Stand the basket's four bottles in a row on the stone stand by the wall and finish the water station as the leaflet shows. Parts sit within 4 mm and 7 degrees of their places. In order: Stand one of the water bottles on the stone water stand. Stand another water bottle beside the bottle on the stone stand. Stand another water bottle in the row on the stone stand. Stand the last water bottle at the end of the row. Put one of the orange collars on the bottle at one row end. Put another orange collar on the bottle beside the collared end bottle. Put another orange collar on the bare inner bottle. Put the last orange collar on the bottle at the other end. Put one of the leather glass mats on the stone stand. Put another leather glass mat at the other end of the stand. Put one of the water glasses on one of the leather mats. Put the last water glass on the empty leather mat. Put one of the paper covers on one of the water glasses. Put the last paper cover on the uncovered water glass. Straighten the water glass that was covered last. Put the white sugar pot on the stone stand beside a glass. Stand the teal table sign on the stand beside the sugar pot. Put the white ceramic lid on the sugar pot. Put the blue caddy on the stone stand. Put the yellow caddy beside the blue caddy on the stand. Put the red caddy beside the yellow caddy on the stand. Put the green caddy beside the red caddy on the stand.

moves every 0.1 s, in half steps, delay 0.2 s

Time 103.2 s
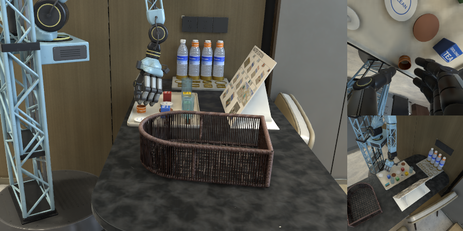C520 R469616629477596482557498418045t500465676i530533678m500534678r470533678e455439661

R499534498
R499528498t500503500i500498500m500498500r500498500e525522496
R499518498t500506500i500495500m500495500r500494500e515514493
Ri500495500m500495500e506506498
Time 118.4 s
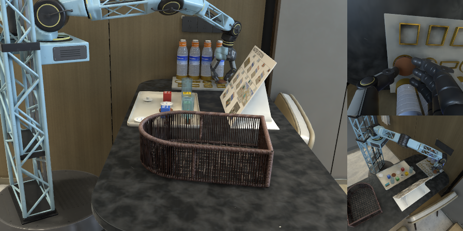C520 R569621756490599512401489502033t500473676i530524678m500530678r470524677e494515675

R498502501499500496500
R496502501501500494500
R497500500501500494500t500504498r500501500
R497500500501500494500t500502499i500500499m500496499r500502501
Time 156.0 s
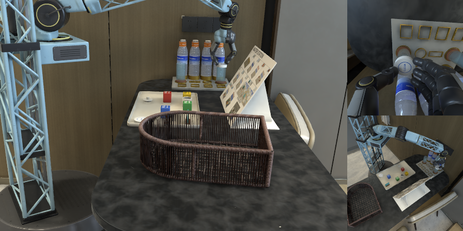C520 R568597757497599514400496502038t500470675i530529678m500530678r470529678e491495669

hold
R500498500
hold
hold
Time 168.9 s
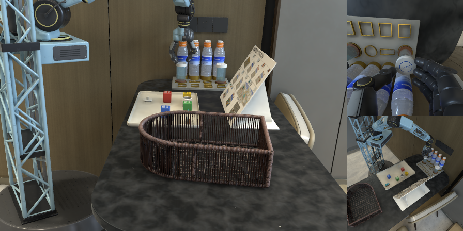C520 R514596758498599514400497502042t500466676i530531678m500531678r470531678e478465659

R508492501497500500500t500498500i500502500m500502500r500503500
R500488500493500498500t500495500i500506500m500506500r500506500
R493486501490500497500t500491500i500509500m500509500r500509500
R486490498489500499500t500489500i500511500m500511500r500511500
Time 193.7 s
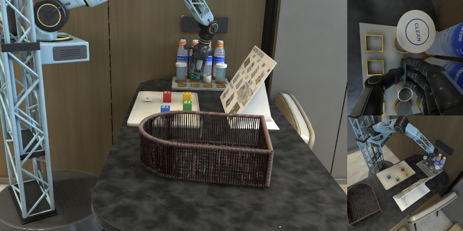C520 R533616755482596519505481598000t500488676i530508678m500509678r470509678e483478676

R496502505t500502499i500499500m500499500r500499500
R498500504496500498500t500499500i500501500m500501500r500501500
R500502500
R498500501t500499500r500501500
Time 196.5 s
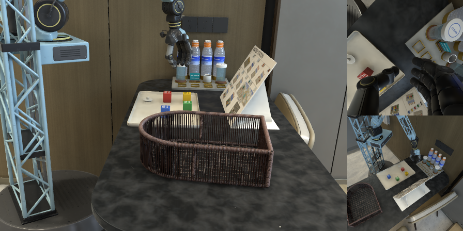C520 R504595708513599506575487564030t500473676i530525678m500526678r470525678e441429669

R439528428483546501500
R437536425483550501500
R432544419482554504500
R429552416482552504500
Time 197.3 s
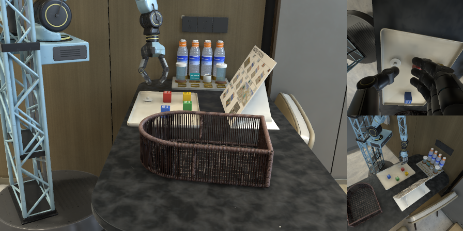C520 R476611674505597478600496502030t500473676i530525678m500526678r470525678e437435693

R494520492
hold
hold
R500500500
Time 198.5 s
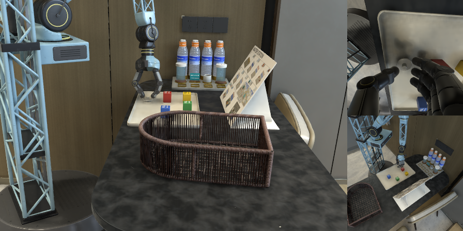C520 R472624669503597475600497498029t500473676i530525678m500525678r470525678e445444701

R500504500t500505500i500495500m500494500r500495500
Rt500506500i500495500m500499500r500495500
Ri500495500r500495500
R499506498t500501500i500499500m500497499r500499500
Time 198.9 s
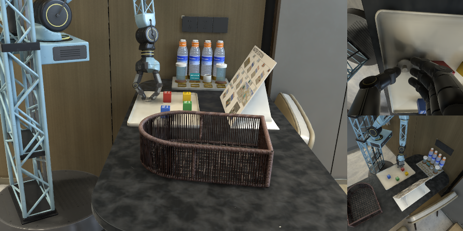C520 R472624669503597476600496498020t500479676i530520678m500522679r470519678e446445701

Rt500503498i500499499m500494498r500499499
Rt500506497i500497499m500492498r500498499
Rt500509496i500496498m500491497r500497498
R499502498i500496499
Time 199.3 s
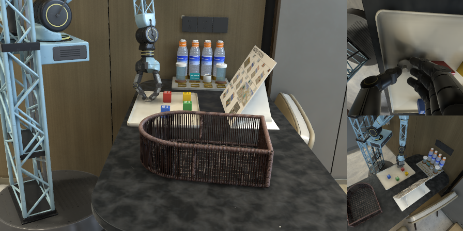C520 R472624669503597476600496498019t500480675i530519677m500522679r470516678e446445701

R499500498
R500498500t500508497
R500496500t500507498i500498500m500492498
R500492500t500505499i500499500m500493498r500501501
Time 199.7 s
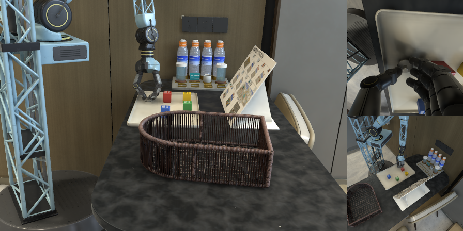C520 R472624669503597476600496498019t500481675i530518677m500523679r470514676e446445701

R500486500
R506470508t500505498
R518454519500496500500
R537448545502484499500
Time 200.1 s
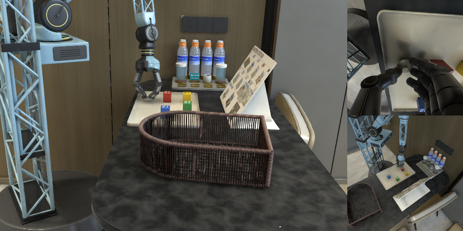C520 R473621670503597476600496498019t500481676i530518677m500523679r470515677e443442699

R557452567500472497500
R572458586499458496500e473482501
R581464594501446494500
R583470597502440493500
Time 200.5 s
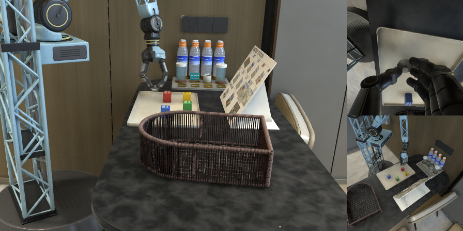C520 R484611683509597477598494517019t500481675i530518677m500523679r470515677e436435697

R585476596502438493500t500507497i500498499m500492497
R585480599504438492500t500508497m500491497r500499499
R586482598505440494500i500497499
R588486596508440494500
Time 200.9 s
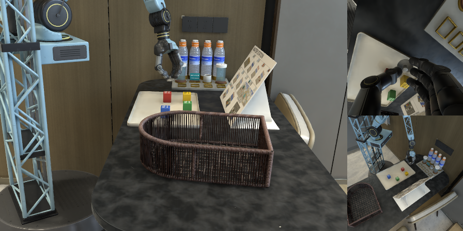C520 R502605704522596486581490558019t500481675i530518677m500523679r470515677e437435696

R589488595508438494500
R588492594506440495500
R587494592508442497500
R586500590509442498500
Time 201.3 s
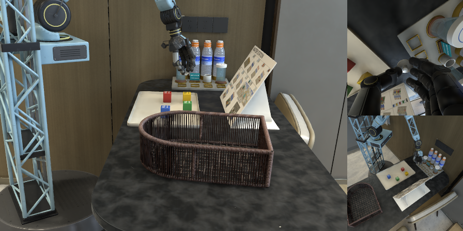C520 R523602727528596502543485589019t500481675i530517677m500523679r470514676e447440689

R585504586510444497500
R585510586509448498500
R584518585509454498500e596592441
R570526567507468499500e578588460
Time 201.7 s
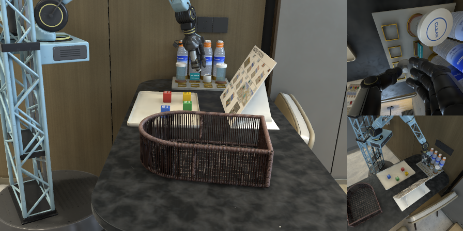C520 R539603744526595516510481598019t500481675i530517677m500523679r470514676e465452677

R549532543506482501500e551568488
R525526526e527542502
R511516511e511518501
R502506503t500507497
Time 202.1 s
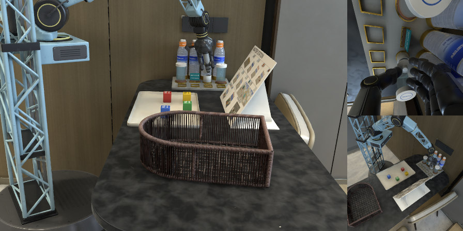C520 R550608755522595522494478597019t500481675i530517677m500523679r470514676e477467672

Rt500505498i500499500m500493498r500501501
R498502501502500499500
hold
R499500498
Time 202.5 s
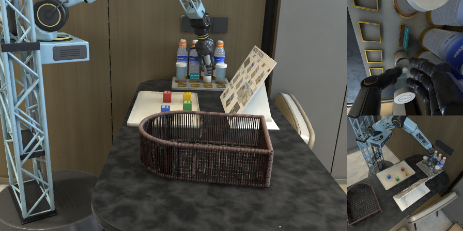C520 R550609755523595523494478597019t500481675i530518677m500523679r470515677e478468673

R499502498
R500506497
R499508498
R499508498498500501500
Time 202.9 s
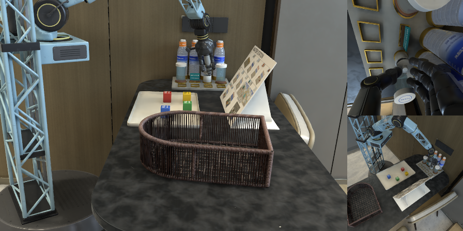C520 R550610755523595523494477597019t500481675i530518677m500523679r470515677e478468673

R499508498
R502506499497500500500
R500504500496500501500t500504498i500500501r500501500
R500502503494500499500t500499499i500503500m500497498r500504500
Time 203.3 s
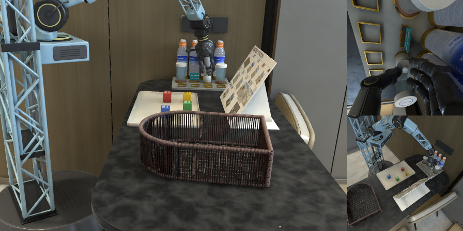C520 R550612755522595522494478597019t500481675i530518677m500523679r470515677e478469673

R500502500494500499500t500495501i500505501m500500499r500507501
R500500500494500499500t500494501i500506501m500501499r500507501
R501500502494500499500t500494501
R500500503t500497500
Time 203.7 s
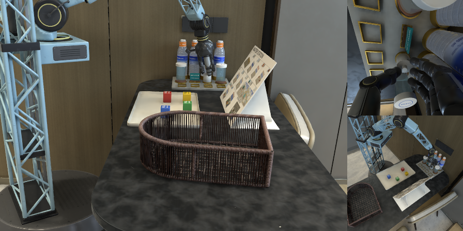C520 R550612755522596519494482598022t500477676i530522678m500522678r470521678e478469676

R498498501
R499498498
hold
hold
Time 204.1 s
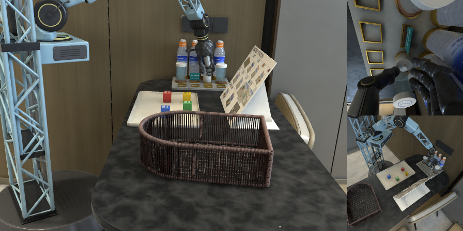C520 R550612755523596517494484598026t500474676i530523678m500524678r470523678e477469678

R500496497r500501500
R497482487t500496500i500504500m500504500r500504500
R493466472t500493500i500507500m500507500r500508500
R485460445498500501500t500490500i500509500m500509500r500509500
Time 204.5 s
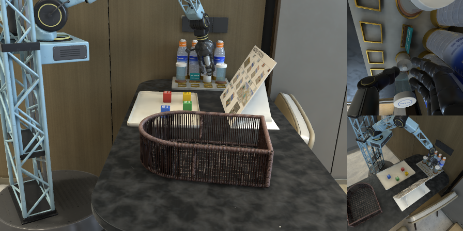C520 R550611754523596517494484598027t500474676i530524678m500524678r470524678e477468677

R474464421r500507500
R464472399496502505500
R457478386496502508500t500498500
R455484383496502508500
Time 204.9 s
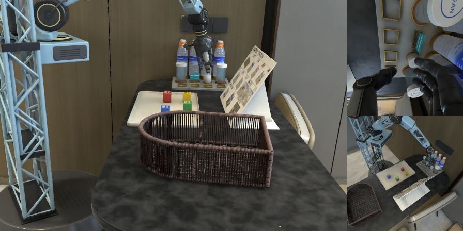C520 R545603739522596516494485599045t500465676i530533678m500533678r470533678e471457666

R452490380495502506500e473462422
R452492380493502508500e472466425
R452494380495502509500
R453496382495502509500
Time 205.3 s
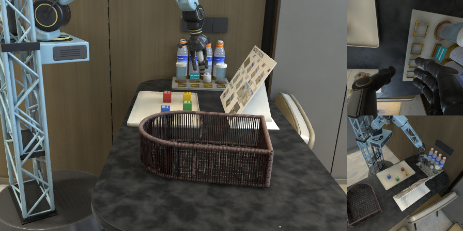C520 R534600711517598512497488599046t500464676i530533678m500533678r470533678e465448651

R452498380495502509500
R452500380495502506500
R452502380495502506500
R452502383493502508500
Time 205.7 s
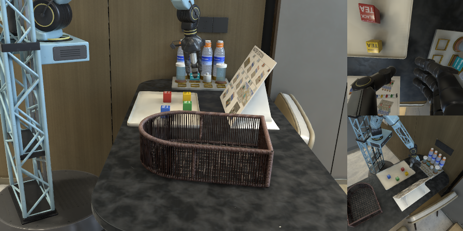C520 R523600685513599509498491600046t500464676i530533678m500533678r470533678e458442637

R452504383495502509500
R451506381496502508500
R452508380496502508500
R451510381493502508500e469494438
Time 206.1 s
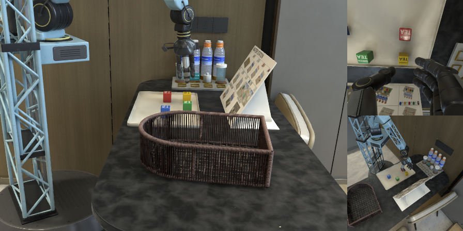C520 R513601660508599506500494600046t500464676i530533678m500533678r470533678e450438624

R452512383493502508500e470496442
R452516383495502506500
R453520384495502506500
R454526389495502506500
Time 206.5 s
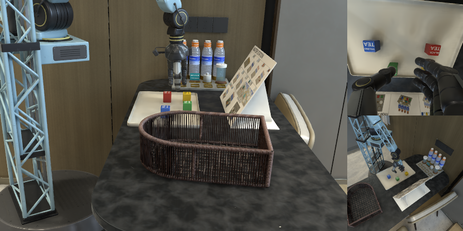C520 R503603638504600503501497600046t500464676i530533678m500533678r470533678e443437611

R457530396496502505500
R468532423
R481530456497500502500
R491522482
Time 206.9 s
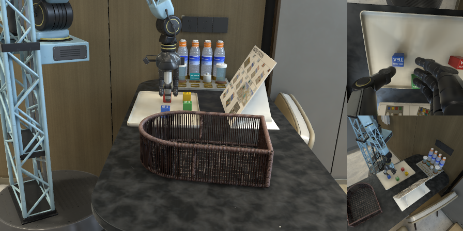C520 R495609617501600501503499600046t500464676i530533678m500533678r470533678e440439601

R498510494
hold
R500500500
R500500500500500500500
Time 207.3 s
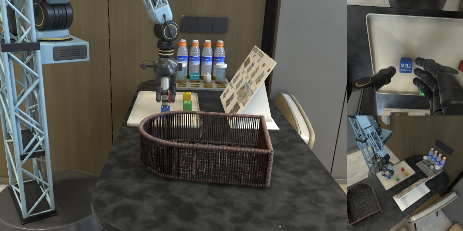C520 R493612614500600500502500600046t500464676i530533678m500533678r470533678e442440601

hold
R501502502
R502514506
R503526508
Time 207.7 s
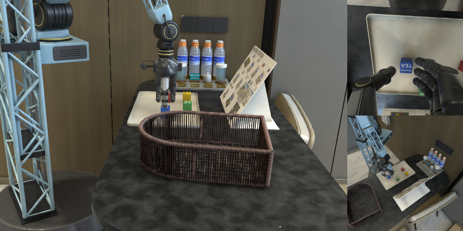C520 R493613615500600500502500600046t500464676i530533678m500533678r470533678e442440601

R502532506
R501530502t500502500i500498500m500497500r500498500
R500518500t500505500i500494500m500494500r500495500
R497508500
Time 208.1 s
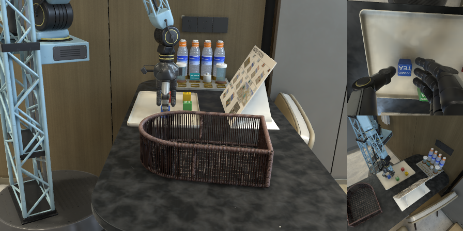C520 R494619616500600500502500600045t500464676i530533678m500533678r470533678e447444602

R498504501t500505500i500494500m500494500r500495500
Rt500505500r500495500
Rt500502499i500499499m500498499r500499499
Rt500505498i500498499m500496498r500499499
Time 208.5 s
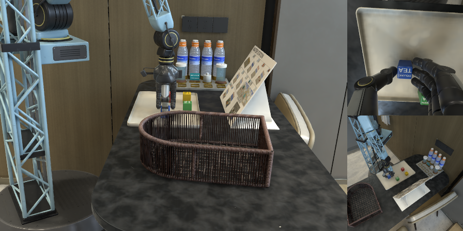C520 R494620616500600500502500600035t500469676i530526678m500527679r470527678e448445602

Rt500508497i500497499m500494498r500498499
hold
R500496500t500508498i500497499m500492498r500497499
R500478500r500498500
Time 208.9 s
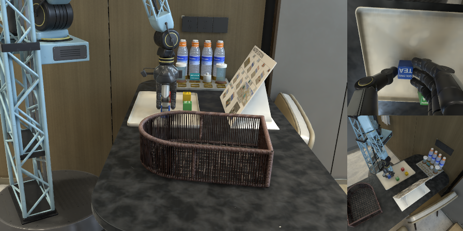C520 R494620616500600500502500600034t500471675i530524677m500528678r470525677e448445602

R502456503m500491498r500498500
R508442517500498500500i500499500
R519440534500492500500i500499500
R537446560499482498500e485480517
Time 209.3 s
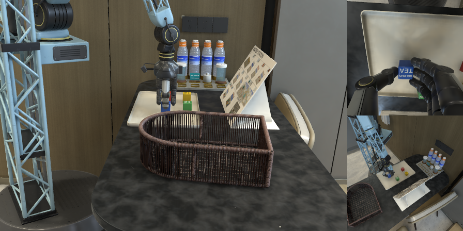C520 R495612617500600500502500600033t500472675i530522677m500529679r470523677e443440603

R551452582499472498500e501490524
R559462599499462498500i500499500m500489497e519500531
R564472608498456497500e530508535
R564480608499456496500
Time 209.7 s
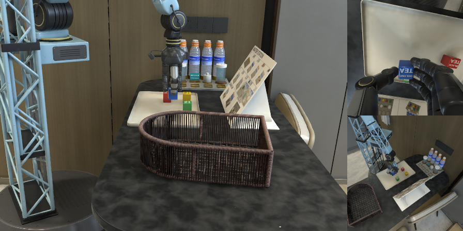C520 R504602633502600499483501598033t500472675i530521677m500529679r470522677e442437608

R566484608499456496500
R565488606499456496500
R565492609499456496500
R565496609501456494500
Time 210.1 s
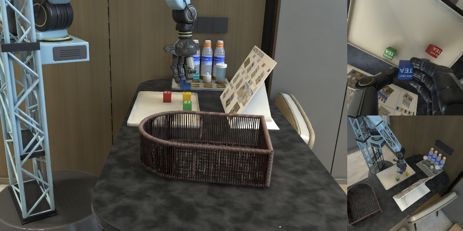C520 R518598656505600498452504587033t500472675i530520677m500529679r470522677e451442615

R566498608501458494500
R565500606501458494500e554546527
R564502608502456493500
R564506608502456493500
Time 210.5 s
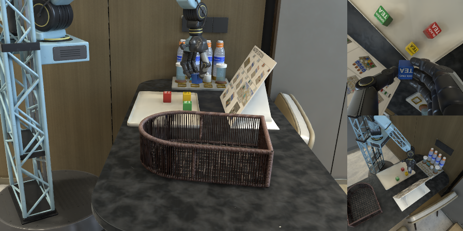C520 R532598679508600500427505568033t500472675i530520677m500529679r470522677e463450622

R565508609502456493500
R566514608504456495500
R567516605504456495500
R564520605504456495500e555578541
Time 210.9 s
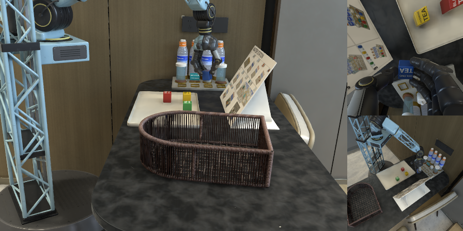C520 R546599702510599505409507540033t500472675i530520677m500529679r470522677e475463629

R562526606504458495500e553584545
R561536597504464495500e549586550
R554542589504470495500e542582554
R538542562502482496500
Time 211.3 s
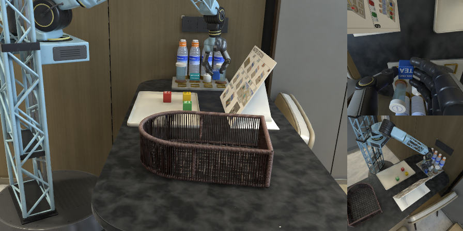C520 R560605724510599510401508511033t500472675i530520677m500529679r470523677e487481639

R521538534
R510524513502498496500
R504510505
hold
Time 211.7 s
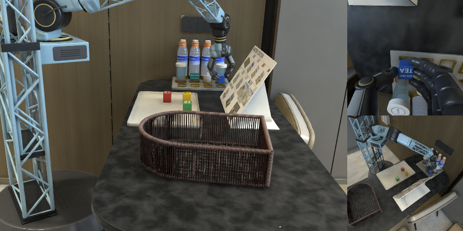C520 R565613733510599512401510503033t500472675i530520677m500529679r470522677e491492647

R499500498
hold
hold
R503508498501500504500
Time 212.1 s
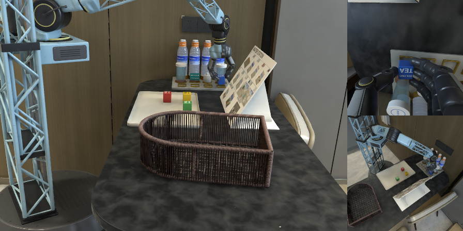C520 R565613733511599512401511503033t500472675i530520677m500529679r470522677e491492647

R505514496503500508500
R499514493
R495504491501500502500
R495500496500500503500
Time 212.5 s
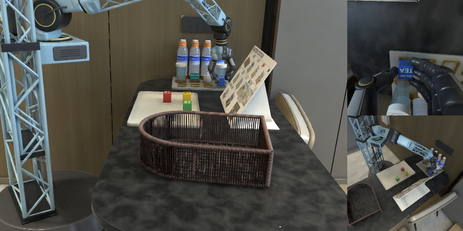C520 R566615732507599514400507503033t500472675i530520677m500529679r470522677e492495645

R500502500496500505500
R500504503494500505500
R501502504494500505500
R502502503494500505500
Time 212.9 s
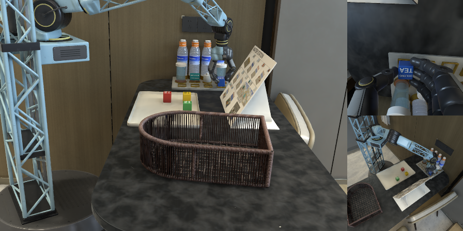C520 R565616732505599512400505503033t500472675i530520677m500529679r470522677e493496647

R502504503493500508500
R501502504492500506500
R502504503494500505500
R502504503494500505500
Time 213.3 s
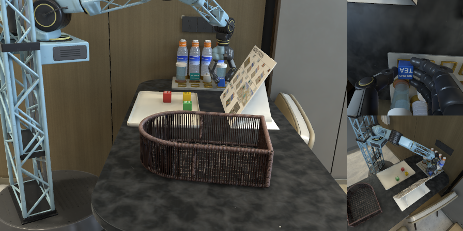C520 R566616733501600507400500502033t500472675i530520677m500529679r470522677e493499651

R504504505494500505500t500504499m500491497
R504504505495500504500t500501500m500497499
Rt500499500m500501500
R500500500498500501500i500501500r500501500
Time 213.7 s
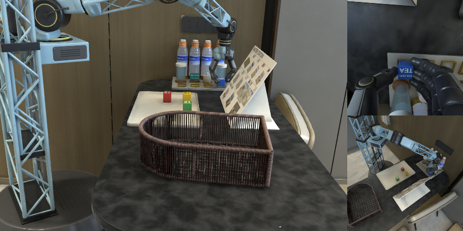C520 R567617733497600503400497502034t500472675i530520676m500529679r470522677e494502655

R500500503t500499500i500502500m500501500r500502500
R500500503498500501500m500501500
Rt500497500i500504500m500503500r500504500
Rt500496500m500503500
